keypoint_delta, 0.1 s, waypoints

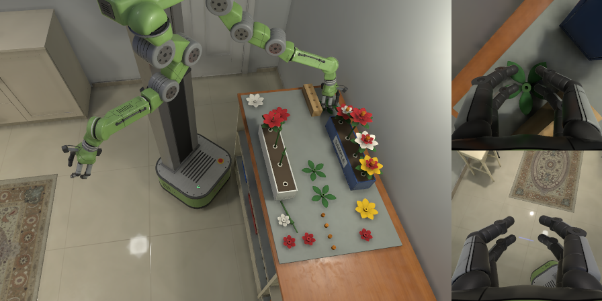R -580 1099 595, -57 78 -25, -41 0 91, 40, tips 18 -28 146, 18 28 147, -18 28 147, -18 -28 147. L 601 1279 1108, 27 94 -21, -61 0 -79, 28, tips 18 22 147, 18 -22 147, -18 -22 146, -18 22 147. Base. Camera 1314, 2 85 53, 100 -2 0

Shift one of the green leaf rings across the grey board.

R499501500503499495498499503i500500500m500500500r500500500 L500501500502500504497500497t500500500i500501500m500500500r500501500 B500500500
